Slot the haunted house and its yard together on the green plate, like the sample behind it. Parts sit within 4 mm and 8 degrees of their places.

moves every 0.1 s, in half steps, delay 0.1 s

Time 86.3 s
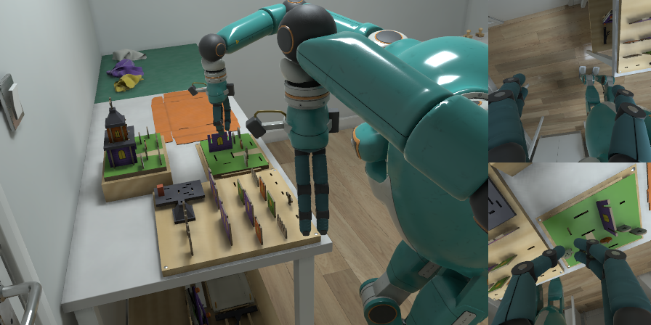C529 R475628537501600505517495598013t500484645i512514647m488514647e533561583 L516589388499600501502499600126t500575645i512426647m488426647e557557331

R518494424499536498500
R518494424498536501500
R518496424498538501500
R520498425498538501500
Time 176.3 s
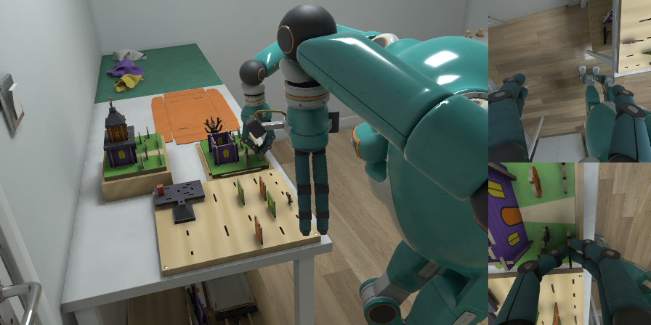C529 R501650544503600501597497524000t500491645i512508647m488508646e551579597 L516589388499600501502499600126t500575645i512426647m488426647e558557331

hold
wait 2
R500506500
R500510500
R500512500
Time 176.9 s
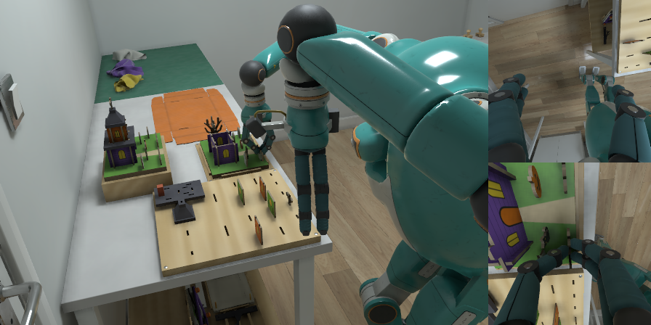C529 R501650544503600501597497524000t500491645i512508647m488508646e551580597 L516589388499600501502499600126t500575645i512426647m488426647e558557331

R500508500t500506497i500494498m500495498
R500504500t500502499i500498499m500498499
Rt500499500i500501500m500501500
Rt500498500i500502500m500502500
Rt500497500i500504500m500504500
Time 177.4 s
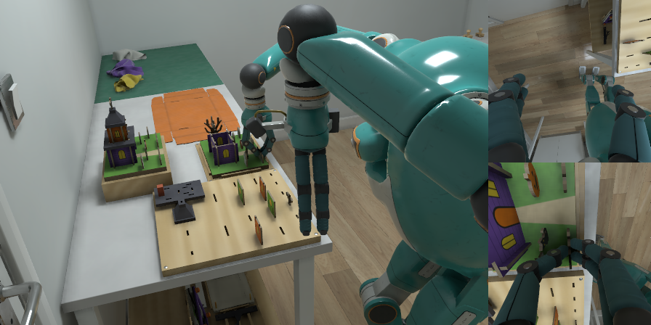C529 R501652544503600501597497524001t500490645i512508647m488509646e551580597 L516589388499600501502499600126t500575645i512426647m488426647e558557331

Rt500496500i500505500m500505500
Rt500495500i500505500
hold
hold
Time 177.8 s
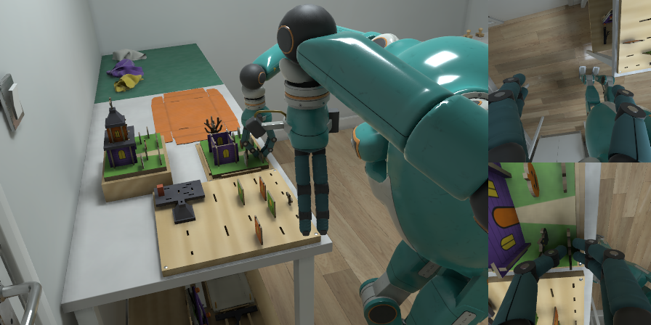C529 R501652544503600501597497524010t500486645i512513647m488513647e551581597 L516589388499600501502499600126t500575645i512426647m488426647e558557331

Rm500501500
hold
hold
R500488500
R499474498t500496500i500504500m500504500
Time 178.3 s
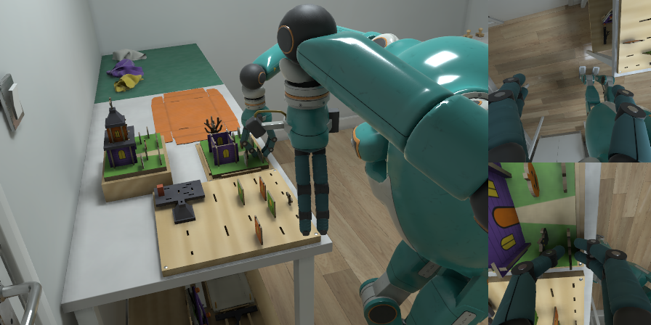C529 R501652544503600501597497524013t500484645i512515647m488515647e551581597 L516589388499600501502499600126t500575645i512426647m488426647e558557331

R495454497498496501500t500487500i500512500m500513500
R490442490500490500500t500480500i500520500m500520500
R479444481500482500500t500475500i500526500m500526500
R466454471500474500500t500473500i500528500m500528500e462496482
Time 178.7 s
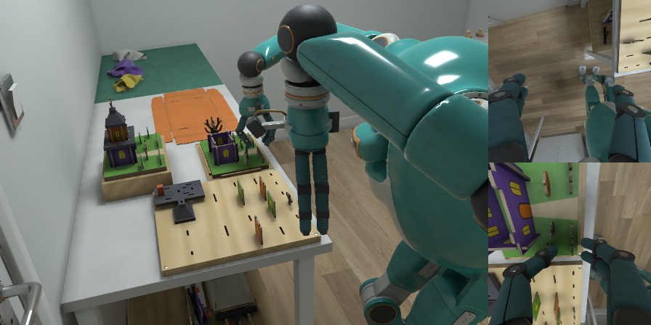C529 R499640542502600501595498531049t500466646i512532647m488532647e549577596 L516589388499600501502499600126t500575645i512426647m488426647e558557331

R457466465500468500500t500480500i500521500m500521500e452506475
R454472462500464500500
R456480461500464500500i500505499
R454484462498464501500
